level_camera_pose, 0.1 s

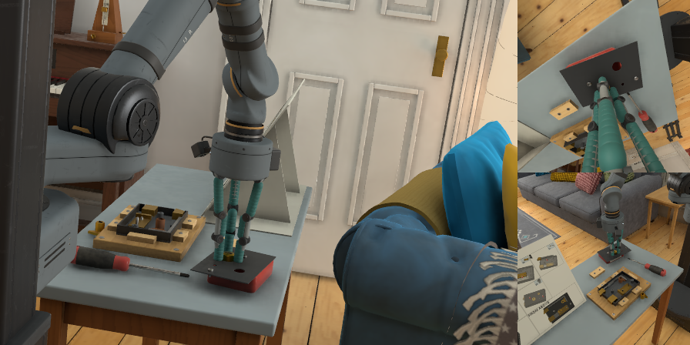R 9 483 1371, 0 100 -1, 8 -1 -100, 23. Camera 529, 3 24 97, 99 -12 0
R502621593500600499508499400023

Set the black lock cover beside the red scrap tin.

R502621593500600499508499400038
